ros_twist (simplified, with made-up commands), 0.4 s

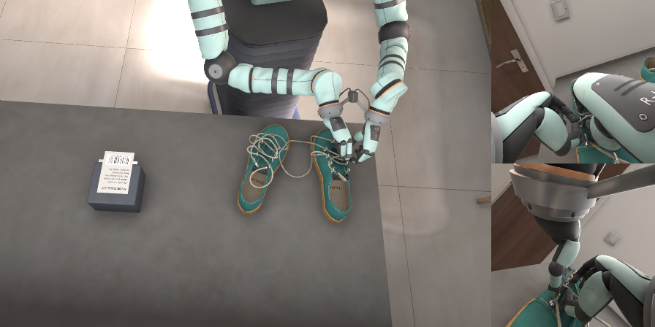R 581 51 76, 54 8 -84, 84 -6 54, 6, tips 15 26 91, 15 53 91, 5 37 61. L 581 70 68, 7 -49 -87, -99 4 -10, 0, tips 15 -32 90, 16 -43 92, 5 -37 56. Base. Camera 917 -356 1014, -36 14 -92, 23 97 6

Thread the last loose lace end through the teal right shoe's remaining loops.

right_twist: {linear: {x: -0.014, y: 0.015, z: 0.029}, angular: {x: 0.20, y: -0.06, z: 0.02}}
right_gripper: {position: 0.007}
right_thumb: {thumb_x: 0.000, thumb_y: 0.000, thumb_z: 0.000}
right_index: {index_x: 0.000, index_y: 0.000, index_z: 0.000}
right_middle: {middle_x: 0.000, middle_y: 0.000, middle_z: 0.000}
left_twist: {linear: {x: 0.001, y: 0.016, z: 0.001}, angular: {x: 0.00, y: 0.00, z: 0.00}}
left_gripper: {position: 0.000}
left_thumb: {thumb_x: 0.000, thumb_y: 0.000, thumb_z: 0.000}
left_index: {index_x: 0.000, index_y: 0.000, index_z: 0.000}
left_middle: {middle_x: 0.000, middle_y: 0.000, middle_z: 0.000}
cmd_vel: {linear: {x: 0.000, y: 0.000}, angular: {z: 0.000}}
